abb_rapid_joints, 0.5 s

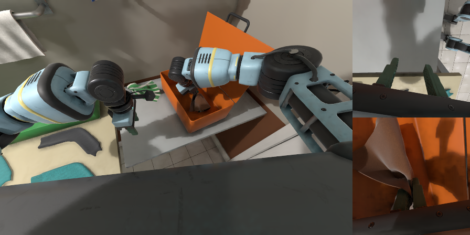R joints 114 11 -109 70 67 -89 45, 622 -155 855, 25 -47 -84, 24 -81 53, 8. L joints 99 36 -75 121 80 -101 -6, 408 127 919, 1 0 -100, -100 -2 -1, 50. Torso joints 416. Base. Head -6 57. Camera 178 -7 1309, 54 -5 -84, -10 -99 0
T_ROB_R: MoveAbsJ [113.7,11.2,-109.0,70.2,67.4,-89.2,45.1], vmax, fine, tool0;
T_ROB_R: g_MoveTo 7.7;
T_ROB_L: MoveAbsJ [99.1,35.8,-75.2,121.0,80.4,-100.8,-6.3], vmax, fine, tool0;
T_ROB_L: g_MoveTo 50.0;
Set_torso [416.0];
Set_base [0.0,0.0,0.0];
Set_head [-5.8,57.2];

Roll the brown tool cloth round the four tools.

T_ROB_R: MoveAbsJ [112.4,10.8,-109.3,68.9,66.5,-88.4,45.1], vmax, fine, tool0;
T_ROB_R: g_MoveTo 6.8;
